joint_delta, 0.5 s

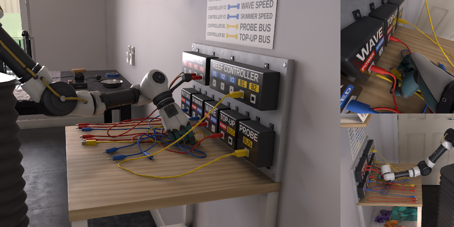R joints 30 15 63 -28 -87 124, 525 -490 6, 40 -18 -90, -52 -85 -5, 16, tips 17 25 107, 17 69 108, 6 44 74, -10 40 66, -21 39 60. Torso joints 365. Base. Camera -252 -1156 373, 69 68 -26, 70 -71 1

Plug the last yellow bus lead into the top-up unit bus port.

R500500500500500500492t501506500i501495500m500500500r500500500l501501500 B500500500
